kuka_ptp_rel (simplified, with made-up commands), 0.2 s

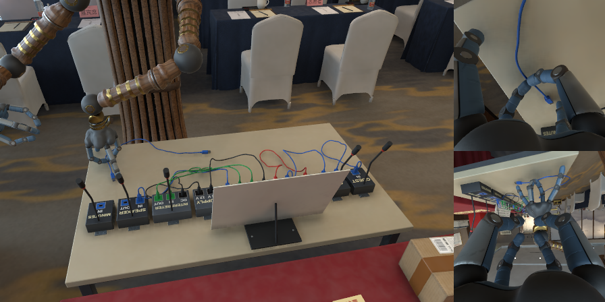R joints 95 49 -82 92 114 -95 -124, 526 -425 224, 9 90 -43, -59 40 70, 38, tips 0 -29 179, 29 0 179, 0 29 179, -29 0 179. L joints -1 73 -111 89 71 -69 33, 509 -189 24, 1 0 -100, -45 89 0, 0, tips 0 7 164, 117 0 176, 0 -8 163, -119 0 176. Torso joints 384. Base. Camera 1773 102 965, -79 15 -60, 19 98 0

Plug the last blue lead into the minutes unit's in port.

R: GRIP(37.4)
L: PTP_REL {A1 -0.17, A2 -0.49, A3 -0.07, A4 0.35, A5 -0.72, A6 -0.11, A7 1.97}
L: SET_thumb({thumb_x 0.0, thumb_y 9.7, thumb_z 5.4})
L: SET_index({index_x 11.9, index_y 0.0, index_z -6.4})
L: SET_middle({middle_x 0.3, middle_y -12.9, middle_z 8.6})
L: SET_ring({ring_x -10.9, ring_y 0.0, ring_z -6.2})
